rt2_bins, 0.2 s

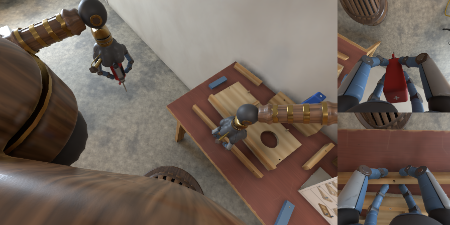R 462 -141 36, 0 0 -100, 96 28 0, 50, tips 0 -35 179, 35 0 179, 0 35 178, -35 0 179. L 452 441 283, 0 -1 -100, -76 65 -1, 48, tips 0 32 178, 28 -5 176, -7 -35 178, -39 4 179. Base. Camera 93 28 877, 41 18 -90, 41 -91 0

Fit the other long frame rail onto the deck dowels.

0 128 128 125 128 127 130 189 128 128 128 128 128 128 128 128 128 128 128 128 128 128 128 128 128 128 212 128 128 128 128 128 128 128 128 128 128 128 128 128 128 128
